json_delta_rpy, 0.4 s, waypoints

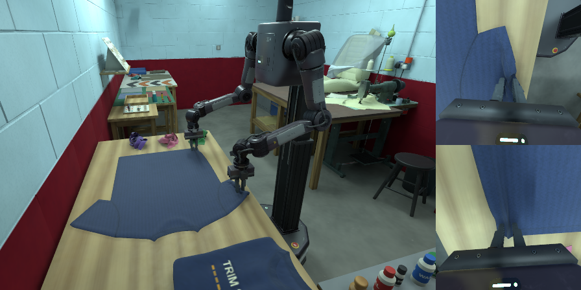R 444 -240 814, 0 0 -100, 100 -3 0, 17. L 340 246 814, 0 0 -100, -100 3 0, 17. Base. Camera 716 1086 1463, -28 -86 -42, -95 31 0

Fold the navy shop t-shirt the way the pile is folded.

{"right": {"position": {"x": -1.4, "y": -0.3, "z": -3.1}, "rotation": {"roll": 0.3, "pitch": 0.4, "yaw": -0.2}, "grip": 0.10}, "left": {"position": {"x": -0.9, "y": 0.3, "z": -2.6}, "rotation": {"roll": 0.1, "pitch": 0.4, "yaw": 0.1}, "grip": 0.10}, "base": {"forward": -0.2, "left": -0.3, "turn_left": 0.0}}
